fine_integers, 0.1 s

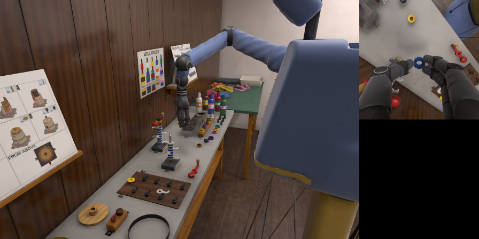R 664 -149 207, 0 0 -100, -77 64 0, 20, tips 0 -24 177, 15 19 178, -15 19 178. Base. Camera 10 971 736, 48 -80 -36, -86 -51 -1
66435,-14913,20652,13356,-28423,-38,2025,0,-2407,17657,1517,1880,17821,-1517,1856,17790,0,0,0

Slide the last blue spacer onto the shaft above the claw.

67400,-8974,23613,13353,-28416,-54,532,0,-2007,17557,1517,1549,17735,-1517,1554,17691,-3,0,-1
